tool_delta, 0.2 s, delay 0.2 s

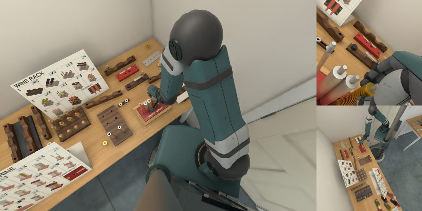R -28 768 347, 0 100 0, -52 0 85, 17, tips 15 29 124, 24 61 125, 6 62 125. Base. Head 18 69. Camera 924, 0 93 36, 100 0 0

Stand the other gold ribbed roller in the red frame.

R499499504500500500485t501517494i498492497m500491496 B500500500 E499500
